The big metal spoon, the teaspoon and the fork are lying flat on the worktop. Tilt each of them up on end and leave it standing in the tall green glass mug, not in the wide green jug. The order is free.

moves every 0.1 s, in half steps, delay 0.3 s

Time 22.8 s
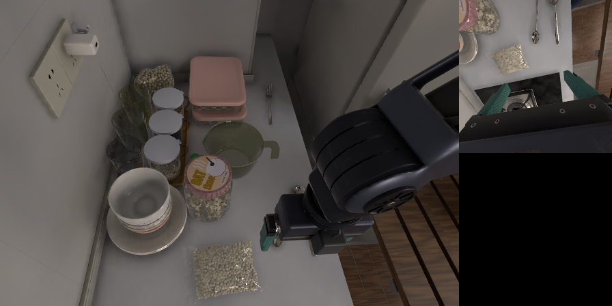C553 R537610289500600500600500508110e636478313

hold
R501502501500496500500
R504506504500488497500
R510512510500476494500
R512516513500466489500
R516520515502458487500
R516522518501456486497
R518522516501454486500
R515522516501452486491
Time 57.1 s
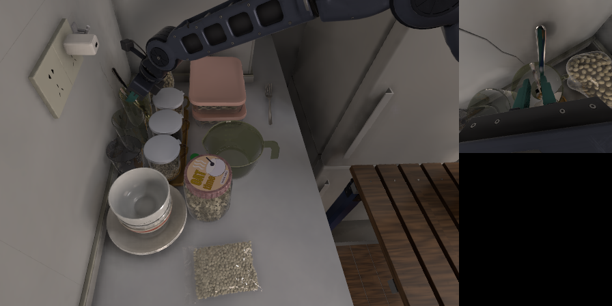C553 R436639402443581514523500597021e577535362

R513482496
R529460493500498500500
R550430489503494497500
R566412485506488492500
R578402485512478483500
R587402488515470478500
R594414492517466474500
R596426495518464472503
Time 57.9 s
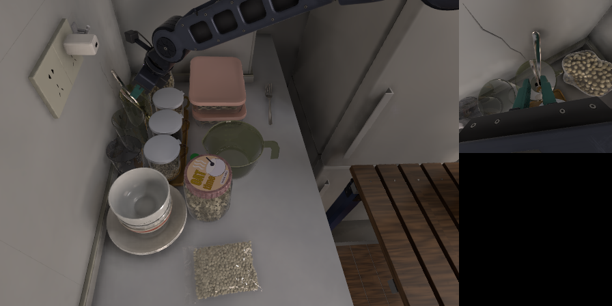C553 R443630401443581513521498598021e583526361

R600442502519464471500
R602454507521462472504
R603468511519462474500
R603478517519464474500
R603488519518464472500e548458496
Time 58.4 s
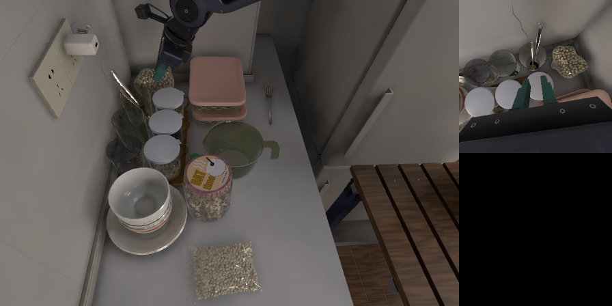C553 R461613399454588512497485599024e597509361

R600494519519464471500
R597498522519464471500
R597500522519464471503
R595500521519464474500
R595500521519464474500
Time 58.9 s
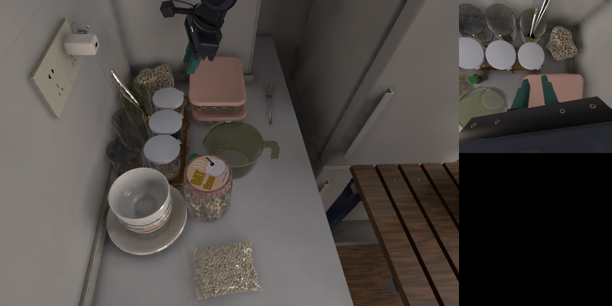C553 R482609402467593514468475592025e608498361

R595498521519462474500
R597500522519462471500
R597498522519464471500
R595502521519464471500
R595502521519464474500
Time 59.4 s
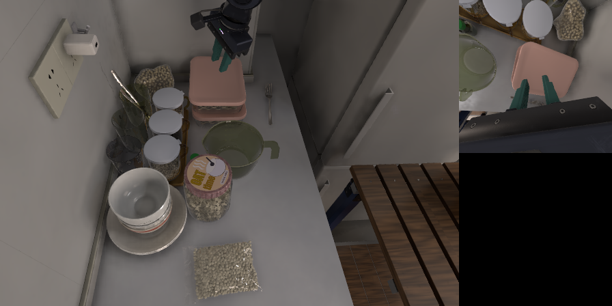C553 R501609407481596521441472576028e617492360

R597508522519464474503
R598518521519464474500
R595534521519464474500
R588552519519464474500
R579570517519464474500
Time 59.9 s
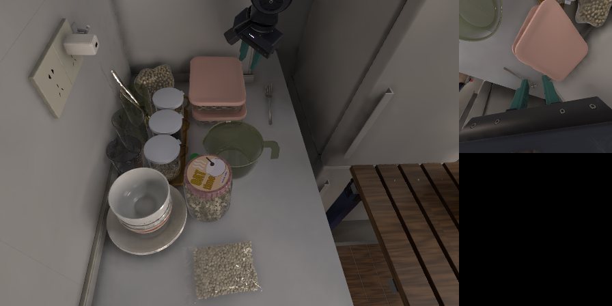C553 R521609411492595531419476554028e625486357

R560590512519464474500e465516486
R546606509519464474500
R532620505519464474500
R523626504518466475500
R515624502513476482500
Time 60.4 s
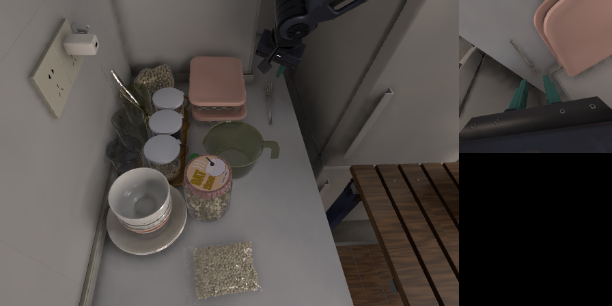C553 R538620415500591542405486528031e627485355

R511614500509486489500
R511592500
R507568499
R506540500
hold
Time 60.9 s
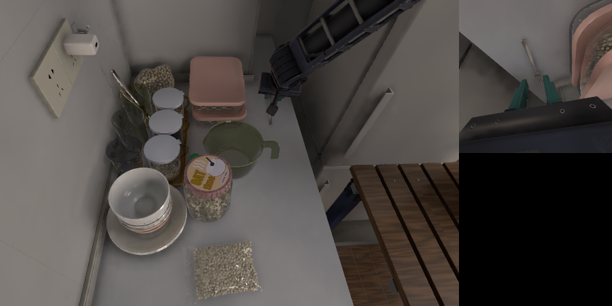C553 R543645416503585552400499508031e610495354

hold
hold
hold
hold
hold
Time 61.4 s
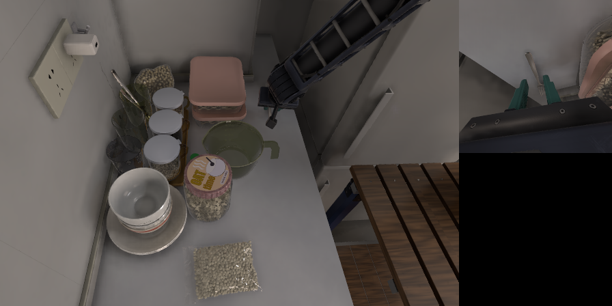C553 R544654416503585553400500507031e604500353

R501514510500498500500
R504528519500496500500
R505540526500494500500
R503542524
R504536519500496500500
R501526513
hold
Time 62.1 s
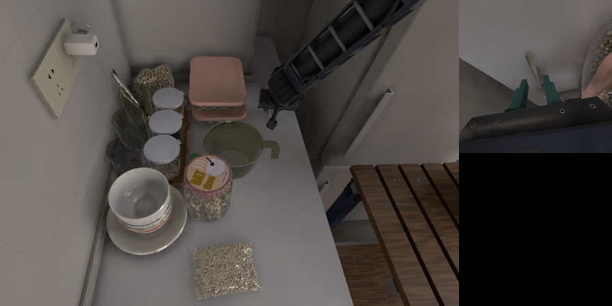C553 R545658419502585553400500504031e602502354

hold
hold
R500502500500500500469
hold
hold
hold
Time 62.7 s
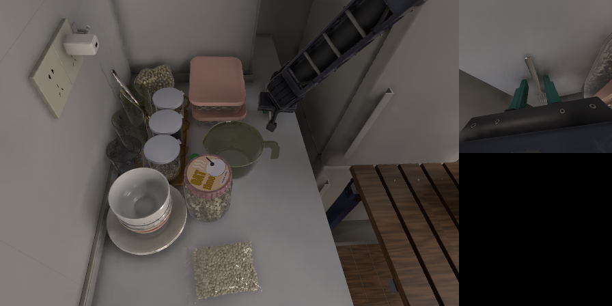C553 R545662421502585553400500503031e599505356

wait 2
R501496501
R501484501e509490495
R501464501
R500442500
R500430500
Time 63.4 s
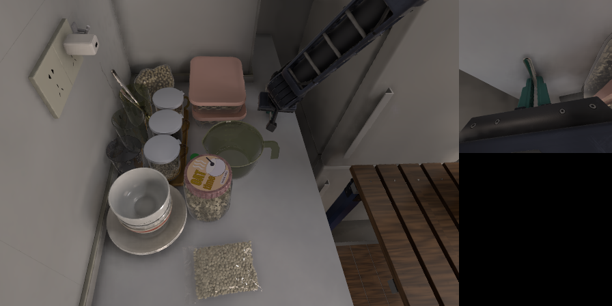C553 R545662421502585553400500503008e599505355

R500428500
R500442500
R500464500
hold
hold
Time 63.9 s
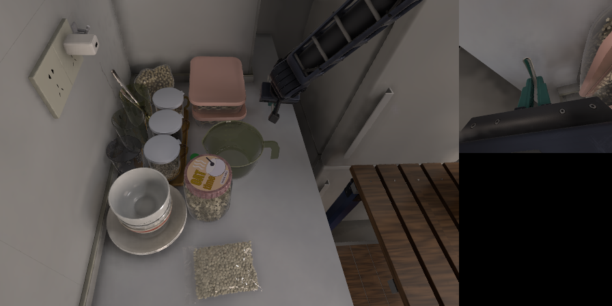C553 R545652421502585553400500503008e606499355

hold
hold
R486482494497504506500
R469460490493510510500
R445432482488516517500
R427414477484522521500
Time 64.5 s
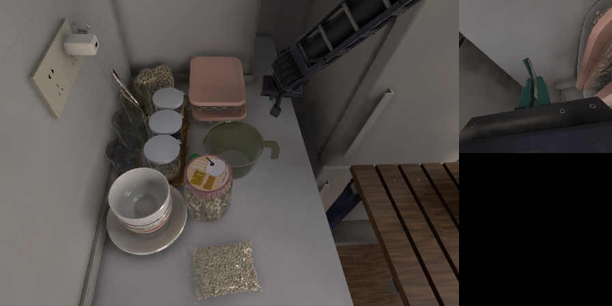C553 R545647421502585553400500503008e609496355

R412404473481528526500
R402400471478530529500
R396404471476532530500
R394410471476532530500
R393420473476532530500
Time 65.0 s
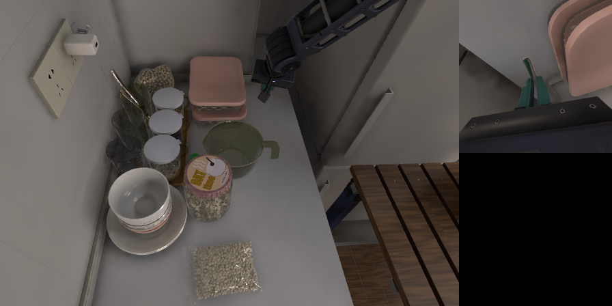C553 R534635417498589546402490515008e616492358

R395428475476532530500
R398436478475534532500
R400444478475534532500
R403450481476534533500e484514509
R407456482478532532500e483514508
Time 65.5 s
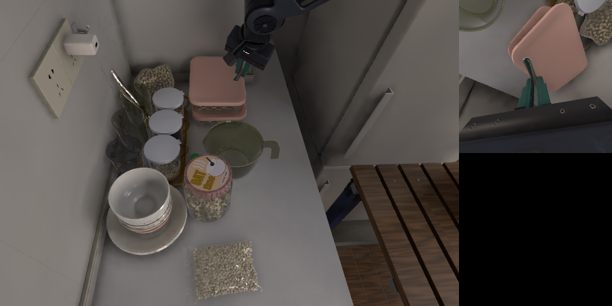C553 R511616411486594531413473542008e619491362

R411458487478532532500e483514508
R416460488478532532500
R417462490475532532500
R421464491475534532500
R424464494475534532500
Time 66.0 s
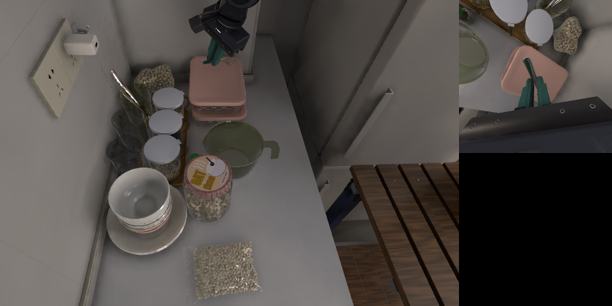C553 R493607408473594521431466564008e616494364

R428464493478534532500
R431466496478532532500
R432468495478532532500
R434470496478532532500
R435472495476534530500
